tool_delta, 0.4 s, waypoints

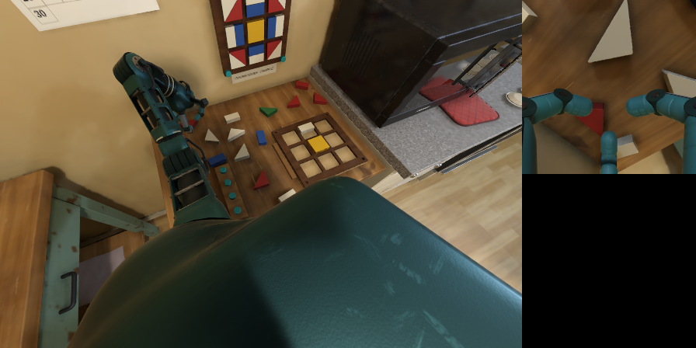R -258 511 475, 0 100 0, -74 0 -67, 40, tips 0 -28 137, 25 14 136, -25 14 136. Base. Head -46 62. Camera 567, 0 89 46, 100 0 0

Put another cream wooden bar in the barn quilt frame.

R440572515500500495501t500500500i500500500m500500500 B500500500
